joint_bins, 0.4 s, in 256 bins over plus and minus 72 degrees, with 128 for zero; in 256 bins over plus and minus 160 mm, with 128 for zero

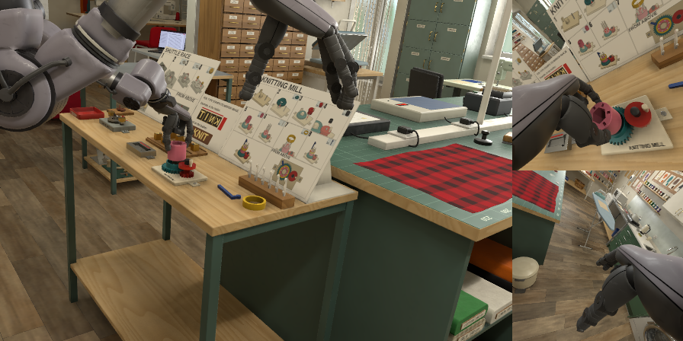R joints 5 3 135 3 -102 3, 429 -279 389, 1 0 -100, 100 -1 1, 96, tips 15 -12 123, 26 105 124, 5 106 125, -16 106 122, -40 102 103. L joints -30 20 93 -21 -45 73, 271 460 86, -1 1 -100, -68 -73 0, 31, tips 14 -14 124, 23 -74 125, 5 -45 62, -12 -43 56, -28 -40 51. Torso joints 742. Base. Camera 302 -865 496, 14 93 -33, 99 -12 9

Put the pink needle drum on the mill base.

128 128 128 128 128 128 255 128 128 128 128 128 128 128 128 128 128 128 128 128 128 128 130 126 125 125 127 129 41 128 128 128 128 128 128 128 128 128 128 128 128 128 128 128 128 128 128 128
